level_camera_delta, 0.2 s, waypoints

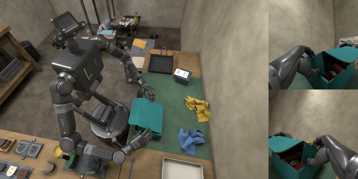R 17 861 278, 40 52 76, 75 -66 5, 51, tips 16 14 125, 21 79 126, 4 81 126, -12 81 122, -28 83 109. L 61 863 508, 10 52 -85, -68 65 32, 52, tips 16 -14 125, 23 -79 125, 6 -82 126, -10 -40 66, -22 -39 60. Base. Camera 981, -4 81 58, 100 5 0

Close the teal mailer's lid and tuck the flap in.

R497487481499501504513t501494499i500506500m501505499r500505500l501504500 L507497519500500502532t501519499i500481500m500483499r500500500l500500499 B500500500
